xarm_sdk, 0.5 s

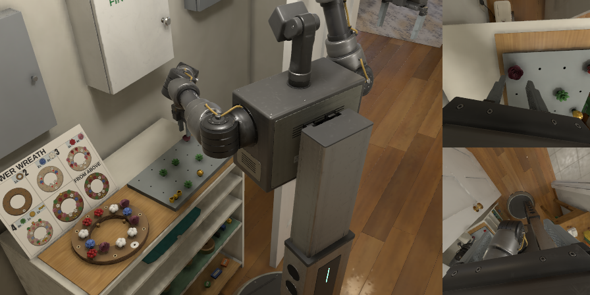R 30 -373 1486, 2 11 -99, -100 -7 -3, 110. L 643 80 928, -1 0 -100, -99 -11 1, 43. Base. Camera -736 764 2031, 67 -42 -62, -55 -83 -3
right.set_servo_cartesian([29.9, -372.9, 1486.1, -178.5, 6.0, -86.0])
right.set_gripper_position(850)
left.set_servo_cartesian([642.5, 80.1, 928.4, 179.4, 0.3, -83.8])
left.set_gripper_position(330)
base.move(0.0, 0.0, 0.0)

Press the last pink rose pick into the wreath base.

right.set_servo_cartesian([29.7, -372.5, 1486.1, -178.5, 6.0, -86.0])
left.set_servo_cartesian([647.1, 72.7, 918.6, 179.9, 0.1, -85.8])
base.move(-0.1, 0.0, 0.0)
